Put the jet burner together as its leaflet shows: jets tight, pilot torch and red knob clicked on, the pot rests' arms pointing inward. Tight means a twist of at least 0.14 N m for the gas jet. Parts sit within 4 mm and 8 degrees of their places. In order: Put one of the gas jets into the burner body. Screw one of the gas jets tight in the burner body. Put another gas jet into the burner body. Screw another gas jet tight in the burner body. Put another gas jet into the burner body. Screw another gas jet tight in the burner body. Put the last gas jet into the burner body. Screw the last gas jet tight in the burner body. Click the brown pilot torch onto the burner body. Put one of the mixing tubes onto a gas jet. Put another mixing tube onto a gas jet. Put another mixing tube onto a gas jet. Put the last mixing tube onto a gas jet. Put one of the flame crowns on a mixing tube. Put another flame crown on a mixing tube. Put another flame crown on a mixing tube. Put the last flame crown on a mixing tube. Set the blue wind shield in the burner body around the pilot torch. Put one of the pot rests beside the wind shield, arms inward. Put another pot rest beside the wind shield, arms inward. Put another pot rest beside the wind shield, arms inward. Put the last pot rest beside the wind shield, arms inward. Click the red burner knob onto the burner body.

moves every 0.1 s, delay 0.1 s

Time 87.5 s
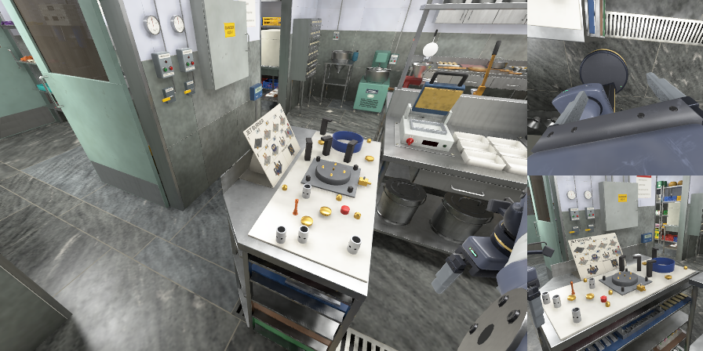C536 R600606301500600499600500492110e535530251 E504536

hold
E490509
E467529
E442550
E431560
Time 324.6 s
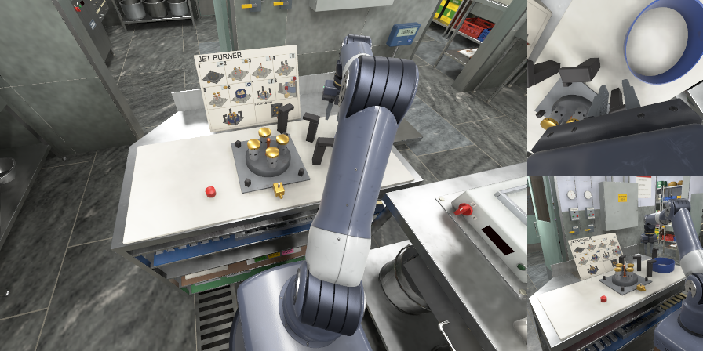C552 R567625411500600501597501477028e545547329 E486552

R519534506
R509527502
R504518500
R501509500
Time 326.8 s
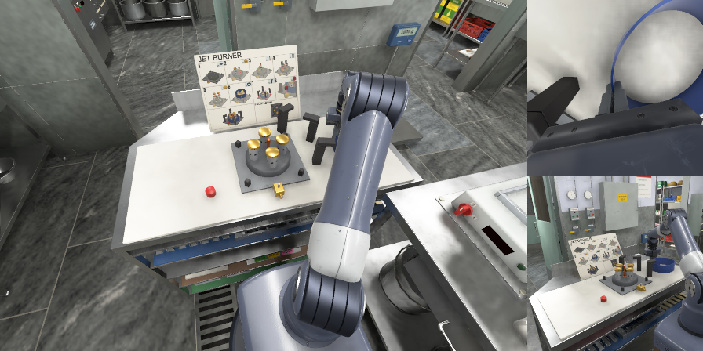C552 R574650412500600500598500482002e552558338 E486552

hold
hold
R500491499
R500482499
R500466499
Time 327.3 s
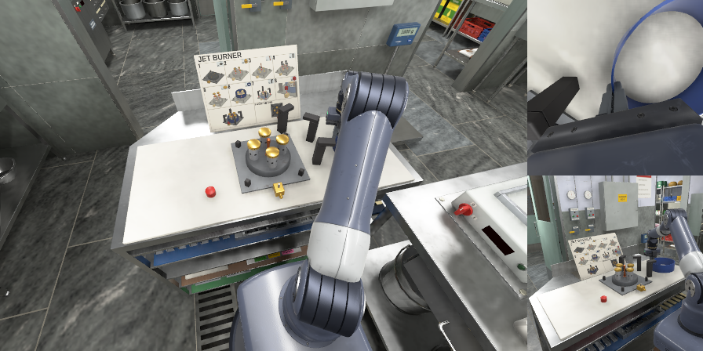C552 R574649412499600499598501482001e552558337 E486552

R497454499
R493448498
R488448497500500499500
R480450497500503499500
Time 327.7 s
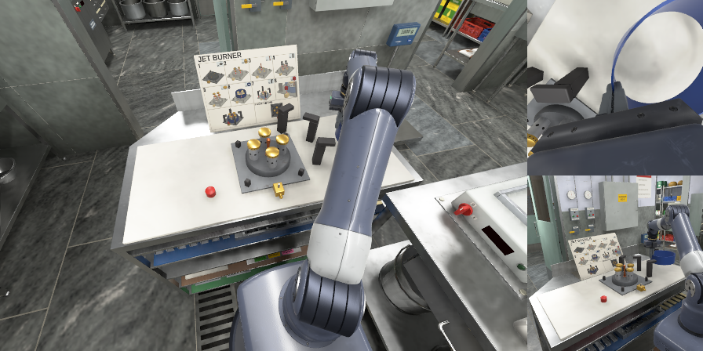C552 R573631412499600500598501481001e550553333 E486552

R472454496500505499500
R464463495500505499500
R458470494500506499500
R452479493499507500500
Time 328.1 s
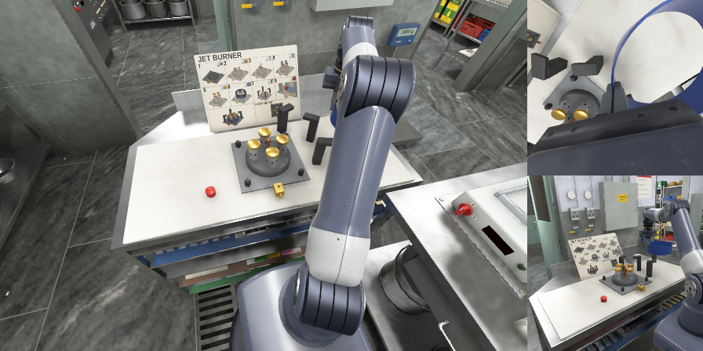C552 R561612411500600500597500475001e543547328 E486552

R449486493499507500500
R448493493500507500500
R447496493500507500500
R447498493500507500500
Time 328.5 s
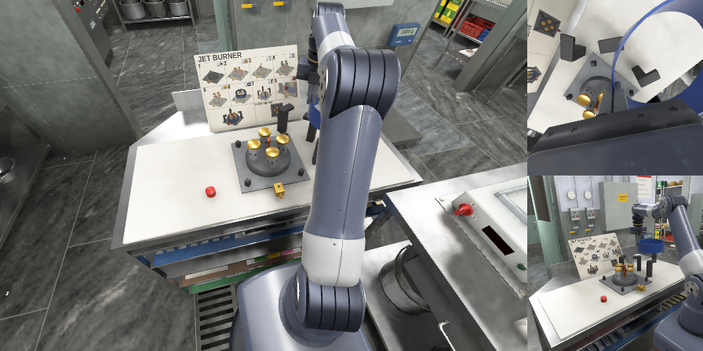C552 R539606409500600500593500464001e534542324 E486552

R447499493500507499500
R447499492500507500500
R447499493500507500500
R449499493499507500500
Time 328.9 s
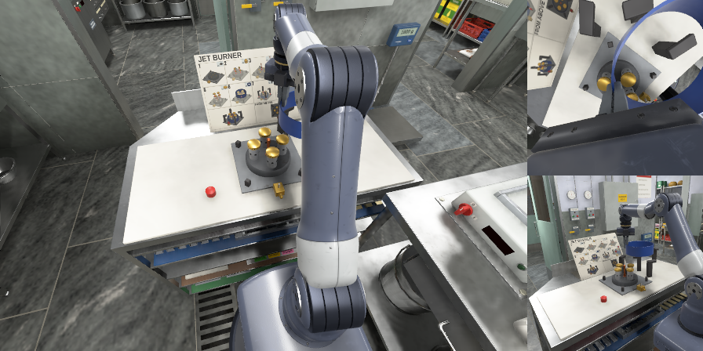C552 R516606406500600500589500454001e525541322 E486552

R449503493499506500500
R457516494500505500500
R468531495500504500500
R483543497500503499500
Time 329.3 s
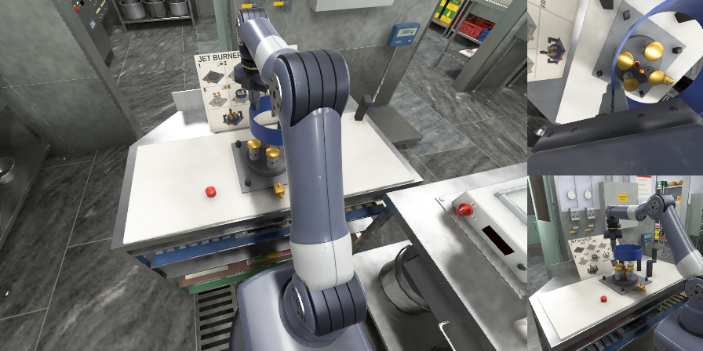C552 R494609404499600500584500445001e517543323 E486552

R495548498
R501545498499500500500
R502539499
R502527499
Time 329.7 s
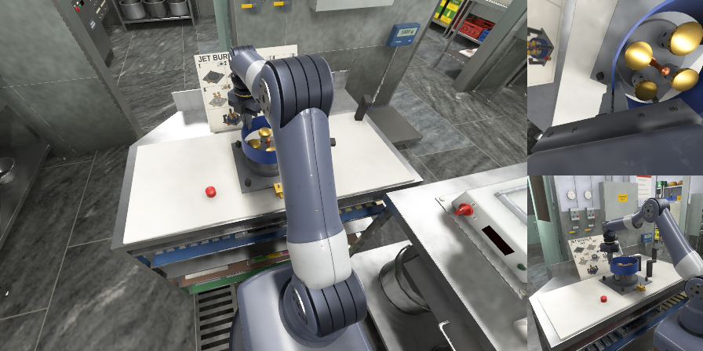C552 R489630404499600500582501443001e513546326 E486552

R501516499
R501505499
hold
hold
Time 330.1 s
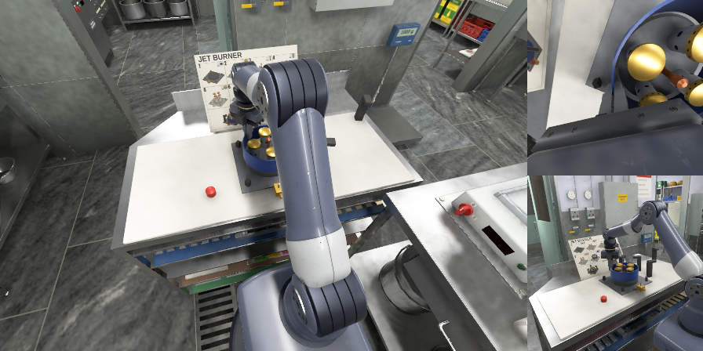C552 R489638404499600500582501443001e513548329 E486552

hold
R502500499
R503501499
R503502498
R502504498
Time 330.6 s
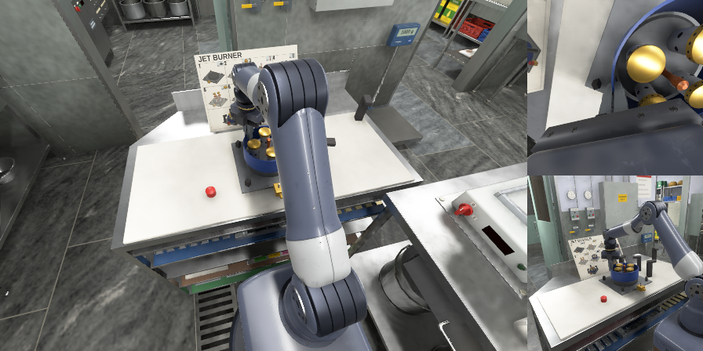C552 R490639404499600500582501443001e513548329 E486552

R501504499
R501504499
R501504499
R501504498
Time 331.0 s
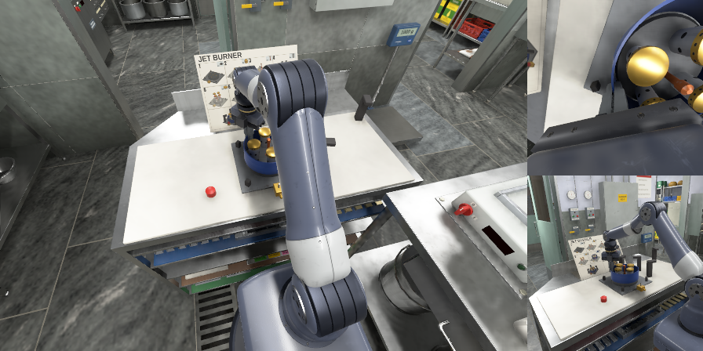C552 R490642404499600500582500443001e513549330 E486552

R501504499500500499500
R501504499
R501504499
R501503499
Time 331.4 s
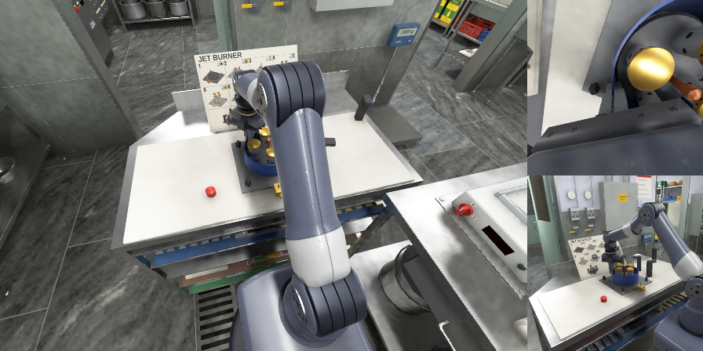C552 R490644404500600500583500443001e512550330 E486552

R501504499
R501504499
R501504499
R501503498
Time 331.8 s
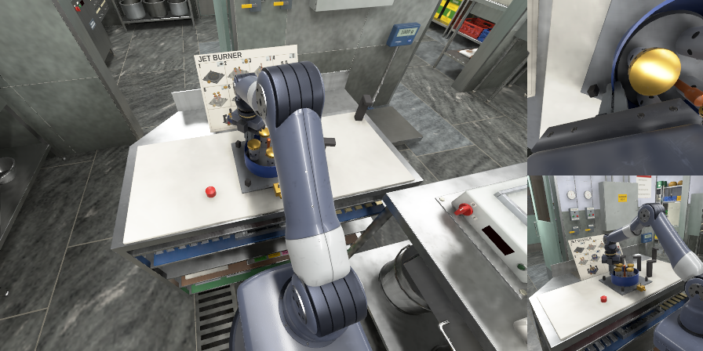C552 R490647404500600500582500443001e512550331 E486552

hold
R500500499
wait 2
R501498499500500499500
hold
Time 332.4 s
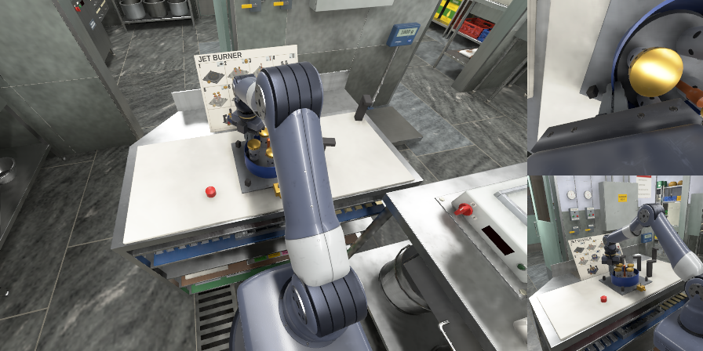C552 R490647404501600500583499444001e512551331 E486552

hold
hold
R501499499500500501513
hold
hold
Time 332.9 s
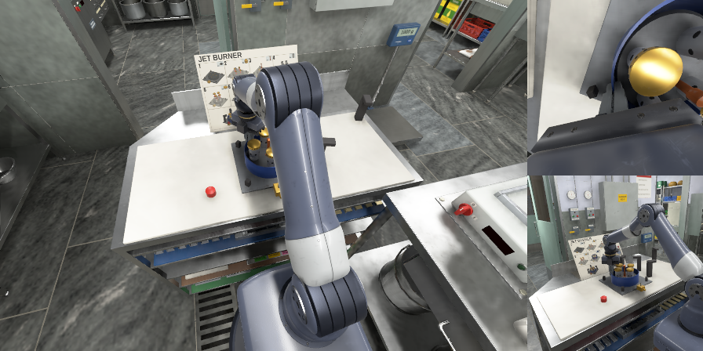C552 R490647404500600500583500444002e512551331 E486552

hold
R500499499
R500493499
R501485499
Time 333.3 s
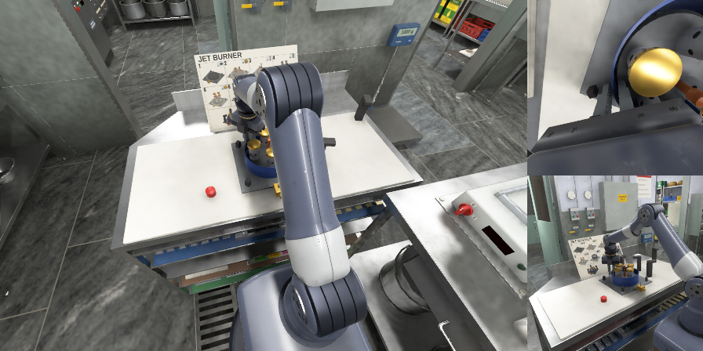C552 R490647404500600500583500444014e512551331 E486552

R501471499500500501500
R501458500
R505452504501502500500
R511454510501504499533
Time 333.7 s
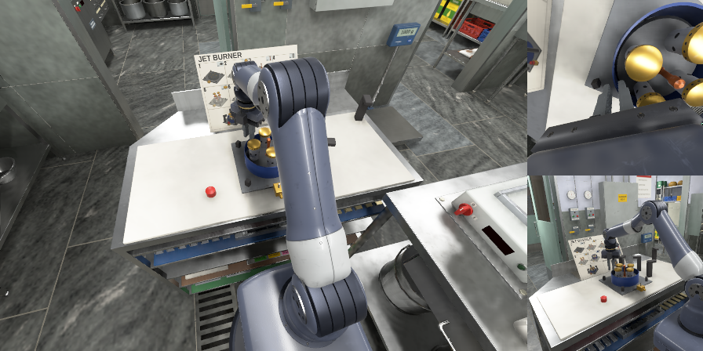C552 R490635404499600500582500443014e513547328 E486552

R522466520502507498500
R531480529504510497500
R536492534504512496500
R538498537504513495500
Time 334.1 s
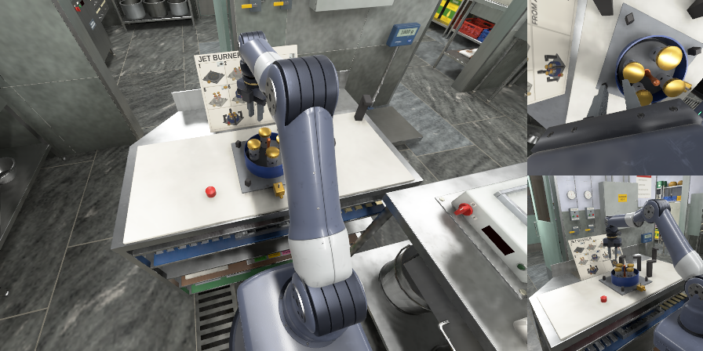C552 R498620412502600503576500435033e517547329 E486552

R538502536504512495500
R538504534504511496500
R534506531503508497500
R528508526502504498500
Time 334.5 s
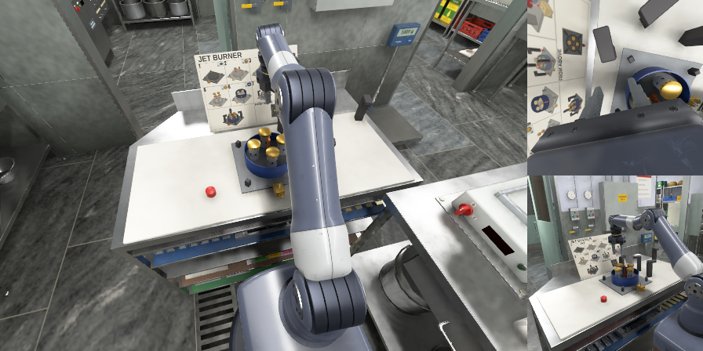C552 R515621428510599508563499422047e521558340 E486552

R518509517
R509508508
R503505502501500500500
hold
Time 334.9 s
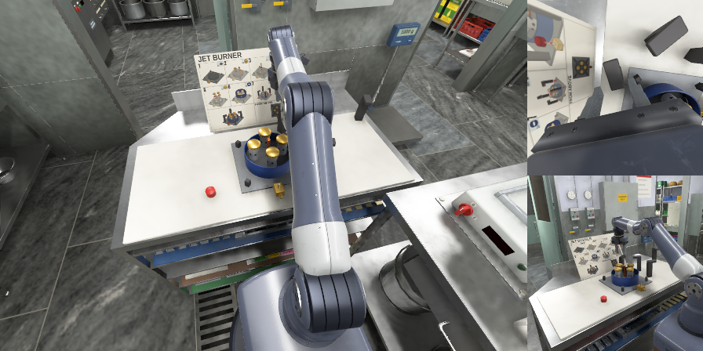C552 R524625436512599508560499420047e524567346 E486552

hold
hold
R501507498
R502516497
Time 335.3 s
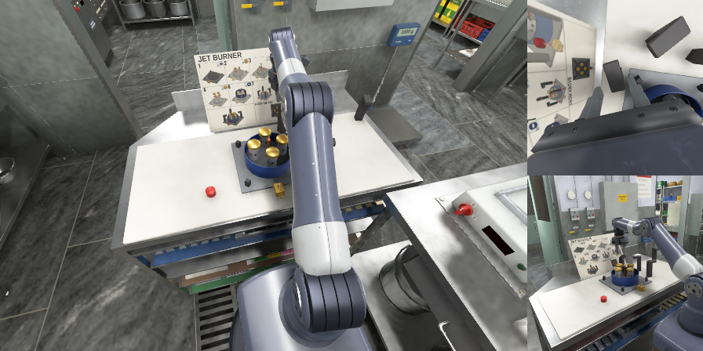C552 R524626436512599509560500420047e524567346 E486552

R502521498
R501522499
R500518499
R500513499
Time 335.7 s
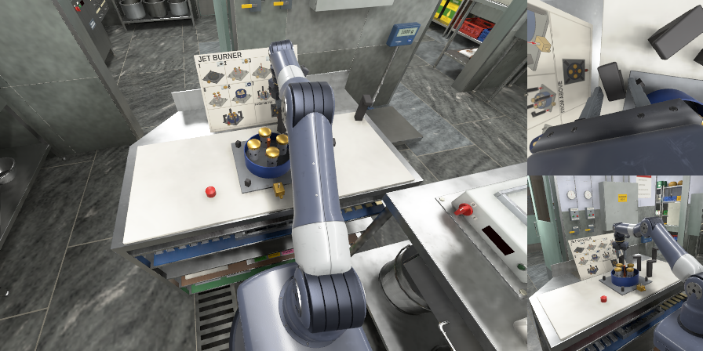C552 R524635436512599509560500420047e524567346 E486552

hold
R501501499
hold
R501499499500500500460
R500499499500500500460
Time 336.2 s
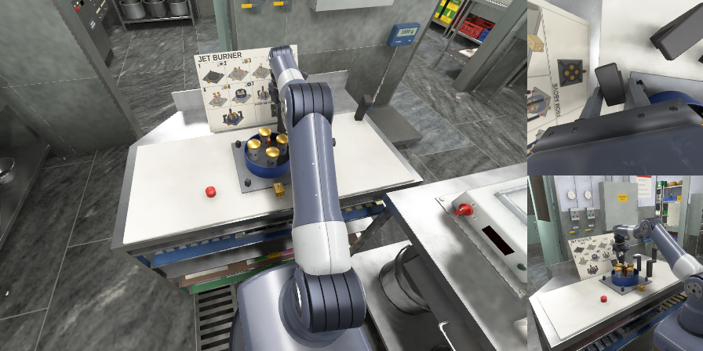C552 R524638436512599509560500420047e524567347 E486552

R500499499500500500460
R500499499500500500467
hold
hold
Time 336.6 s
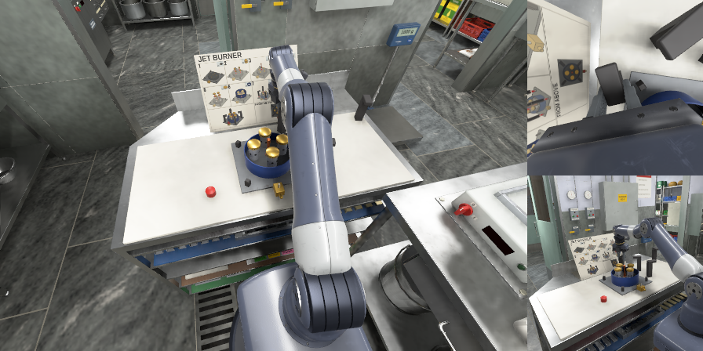C552 R524638436512599509560500420030e524567347 E486552

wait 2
R501491499
R500482498
R499465496
R497452492
R494447487501499500500
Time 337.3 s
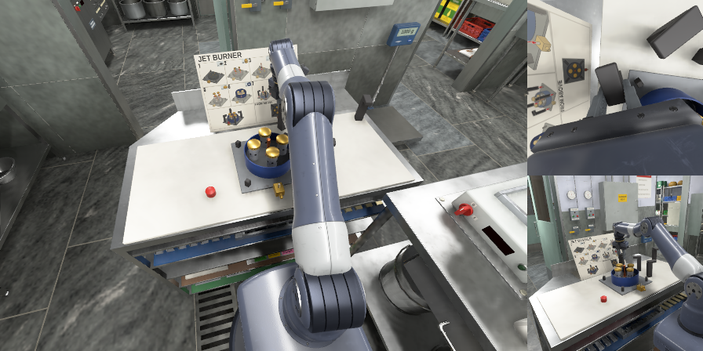C552 R524631435512599508560499420030e524565345 E486552

R491450480501497500500
R488454472500496500500
R485462465500495500500
R482470459500494500500
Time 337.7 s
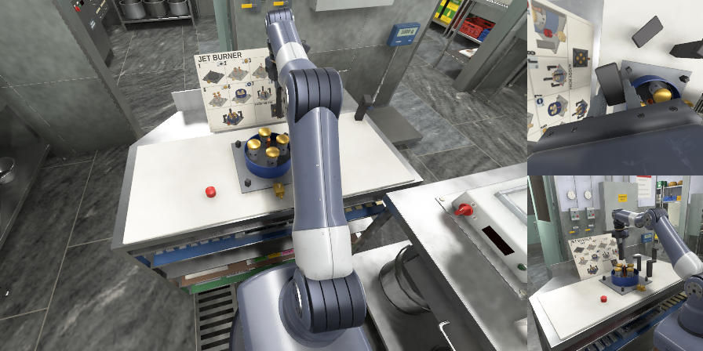C552 R520610427512599509563500422030e523554337 E486552

R480477455500493500500
R479484453500493500500
R479489453500493500500
R479494452500493500500
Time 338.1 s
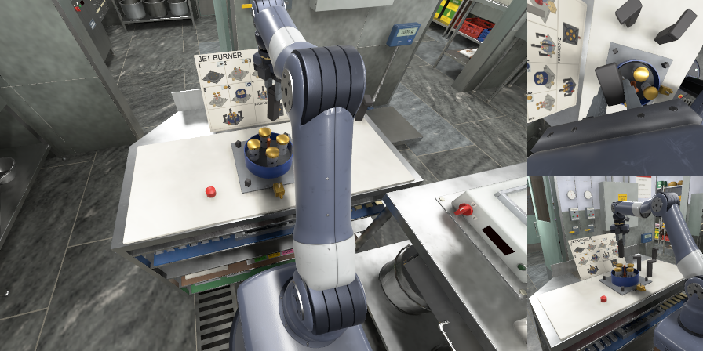C552 R511600408511599511570500429030e521539319 E486552

R479498452500493500500
R479502451499493500500
R479506452499494500500
R480512453500494500500
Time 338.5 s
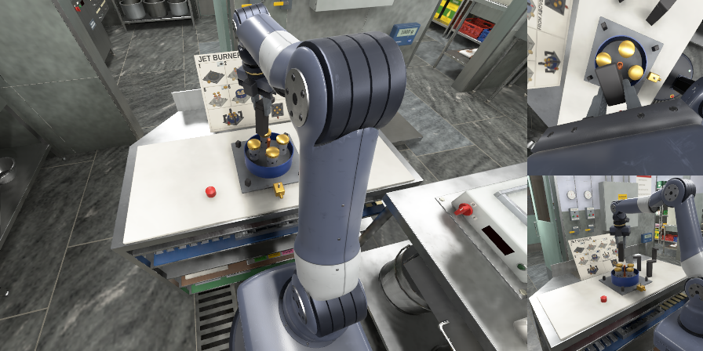C552 R501600387510599512578500437030e521530301 E486552

R481518456500494500500
R484526461500494500500
R487534468500495500500
R491537478499497500500
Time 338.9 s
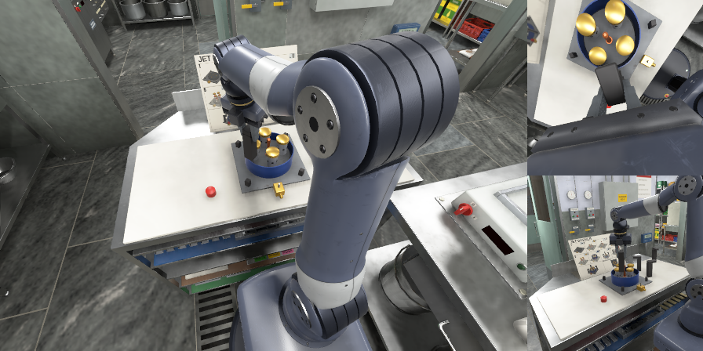C552 R492609369509599513583500445030e522526288 E486552

R495533488
R499525494
R501514497
R501505499
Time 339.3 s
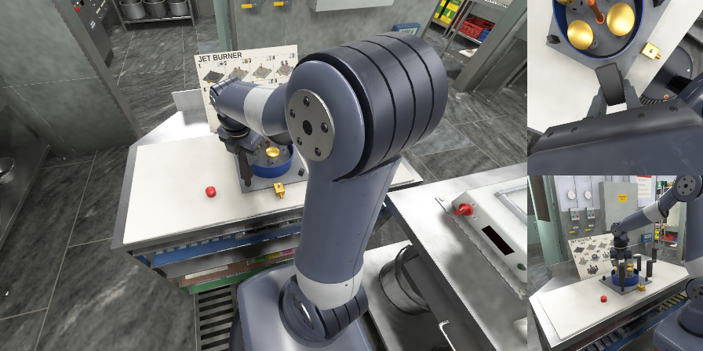C552 R489625362508599513585500447030e520527289 E486552

hold
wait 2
R501498499
R501499500
R502500501
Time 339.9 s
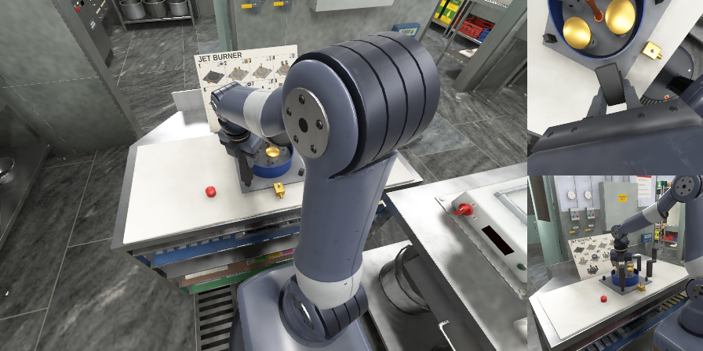C552 R489627362508599513585500447030e520527290 E486552

R502502500
R501503499
R501503499
R501503499
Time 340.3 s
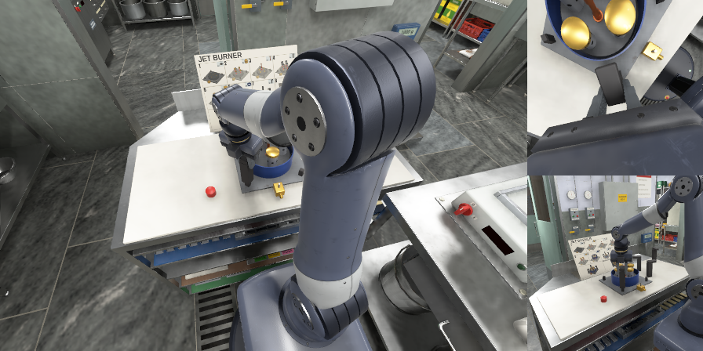C552 R490628363508599513585500447030e519527291 E486552

R501503499
R501503500
R501504500
R501504499
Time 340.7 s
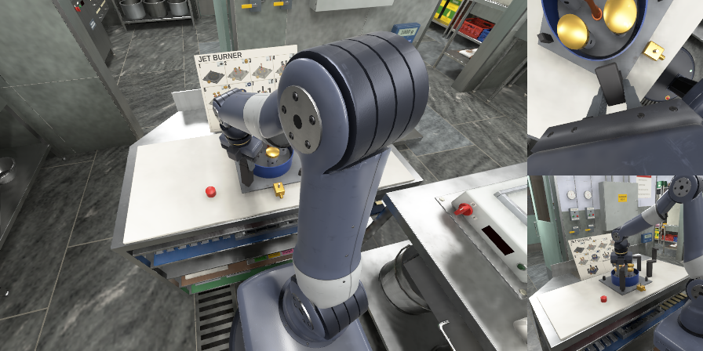C552 R490631363508599513585500447030e519528292 E486552

R500503499
R500502499
R501503499
R501503500
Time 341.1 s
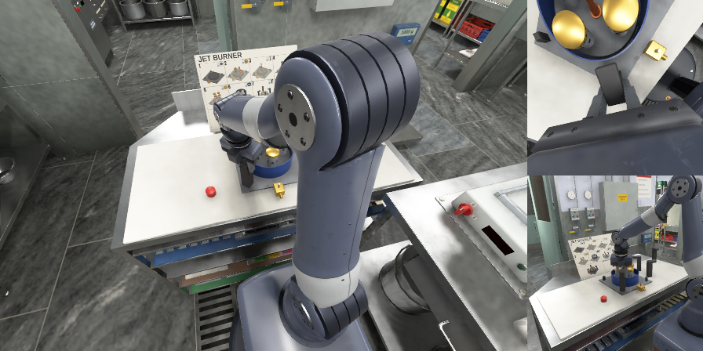C552 R490633362508599513585500447030e518528293 E486552

R501503500
hold
hold
R501498500
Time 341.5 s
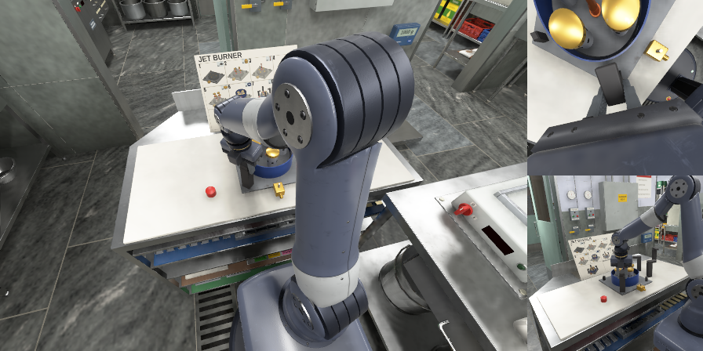C552 R490635363508599513585500447030e518528294 E486552

hold
hold
hold
R501500499500500500510
R501500499500500500509
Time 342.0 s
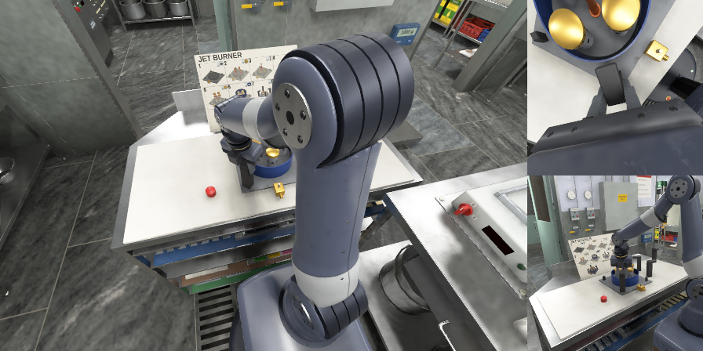C552 R490635363508599512585500447031e518528294 E486552

hold
R500499500
R500498500
R501493499
R502484499
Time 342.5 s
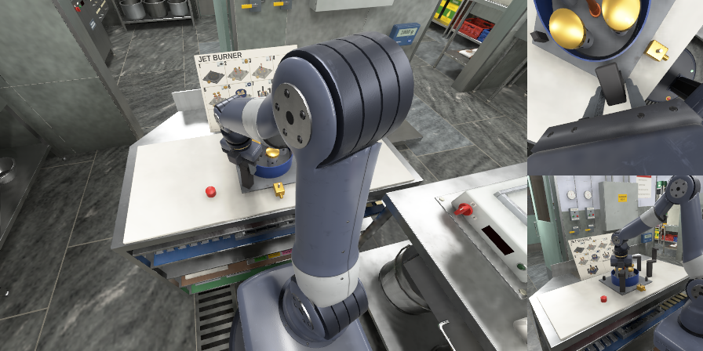C552 R490635363508599512585499447039e518528294 E486552

R503469500
R506455502501501501509
R514452505500506501500
R522454509498511501500
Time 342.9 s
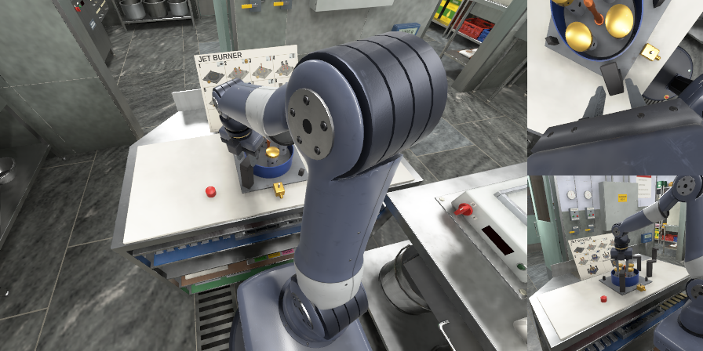C552 R491622363508599513585500447040e521526288 E486552

R529464512498515501500
R533474514498518501500
R535484514498518501500
R536490515498518502500
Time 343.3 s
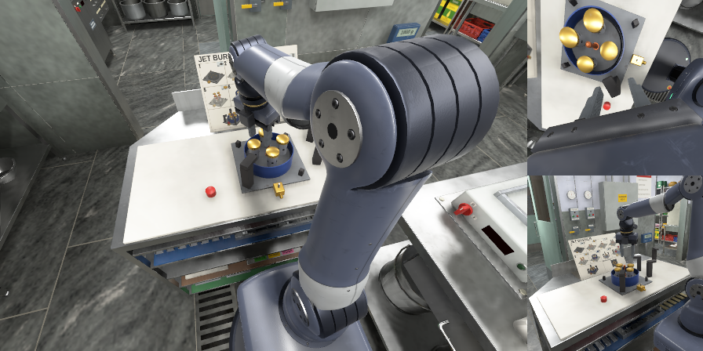C552 R502606368508599509571500430048e525526286 E486552

R536495515498519502500
R535499515499519502500
R535501515499518502500
R535502514499518502500
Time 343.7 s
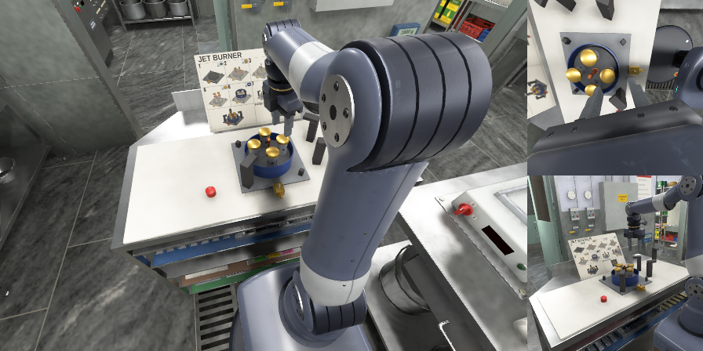C552 R518603374507600504548500413048e527526290 E486552

R535504515499518502500
R536505515499518502500
R536508516499519502500
R537512516500519502500
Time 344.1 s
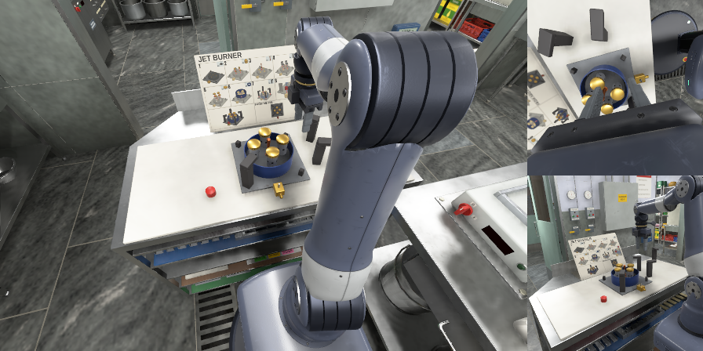C552 R533605380504600501523500403048e531528297 E486552

R537520516500518502500
R536527515500517502500
R528532512501511501500
R519533508501505500500
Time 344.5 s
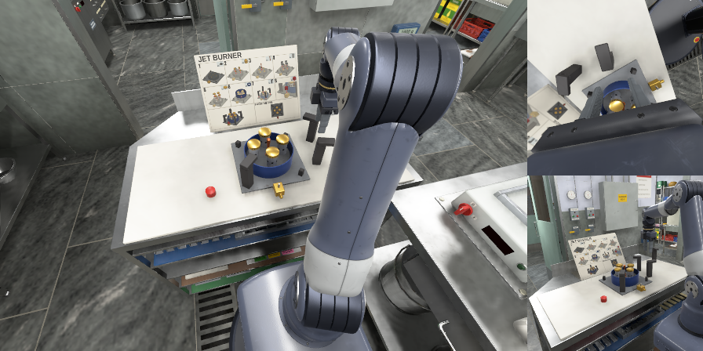C552 R549613387500600499495499400048e536532307 E486552

R509526503
R503518501
R501508499
R500502499
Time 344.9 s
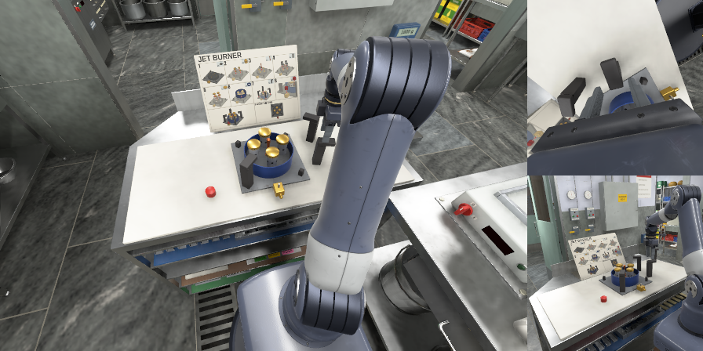C552 R554625389500600500491500400048e539535312 E486552

hold
hold
R500507500500499500500
R499516500
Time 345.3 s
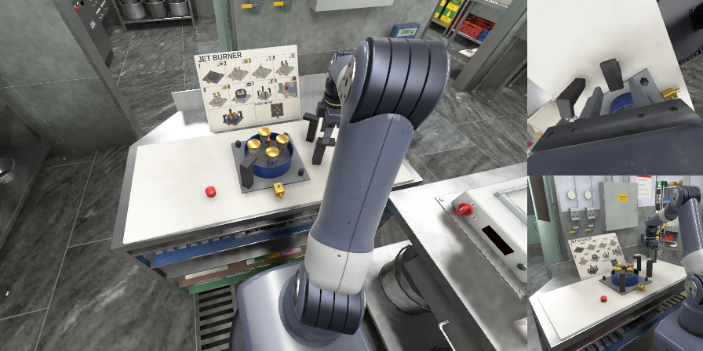C552 R554626389500600500491500400048e539535313 E486552

R499522499500499500500
R500523499
R500518499
R500512499
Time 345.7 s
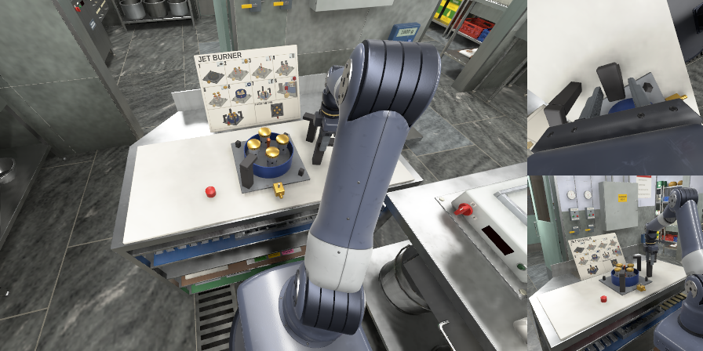C552 R554636389500600500492500400048e540537316 E486552

R500505499
R500502499
hold
R500499500500500500460
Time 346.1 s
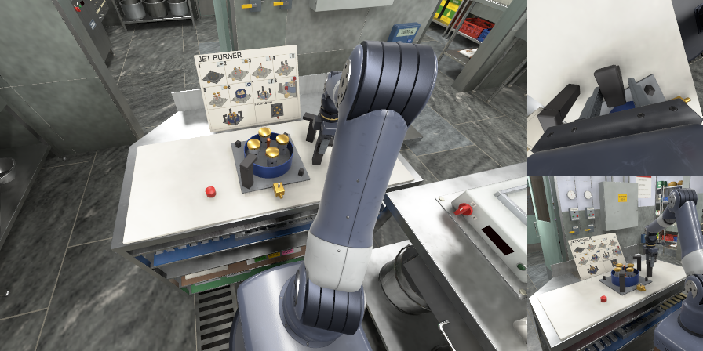C552 R554638389500600500492500400048e540538317 E486552

R500499500500500500460
R500500499500500500460
R500500499500500500465
hold
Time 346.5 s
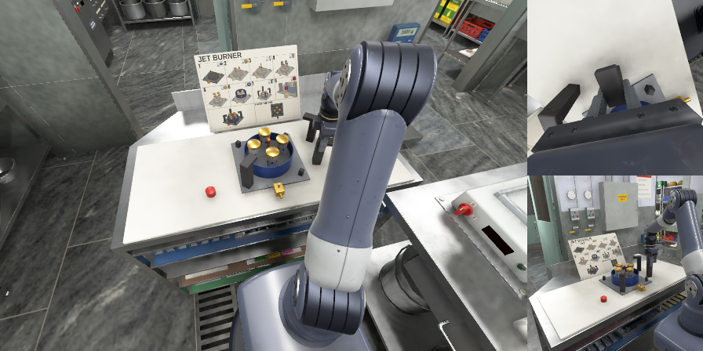C552 R554638389500600500492500400029e540538317 E486552

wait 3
R500492499
R500483499
R497466501
R494453502
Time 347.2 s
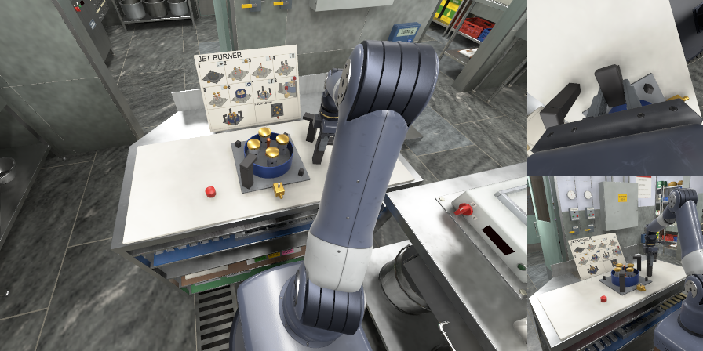C552 R554635389500600499492499400030e540537316 E486552

R487449502501501500500
R481450504501503500500
R473455506500505500500
R466461508500507500500
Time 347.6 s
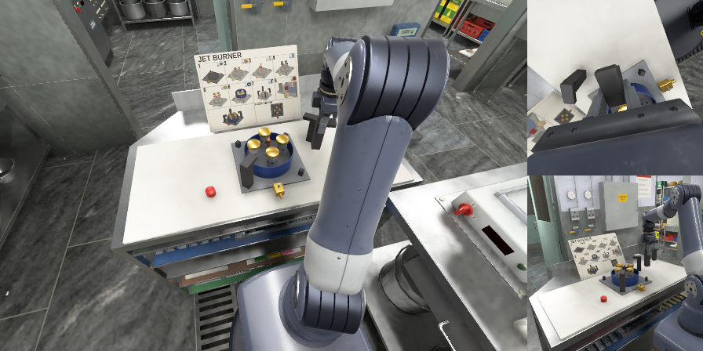C552 R548615391500600500490500400030e537534310 E486552

R460470509500508500500
R455476510500509500500
R453484511500509501500
R452490512500509501500
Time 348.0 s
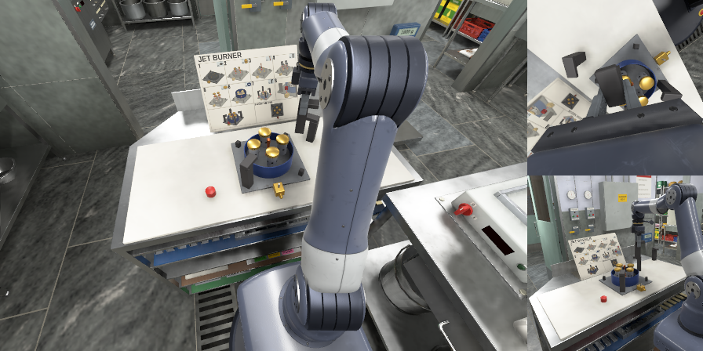C552 R531602395500600500478500402030e531534311 E486552

R450494512500509500500
R451499511500509500500
R451503511501509500500
R451507511501509500500
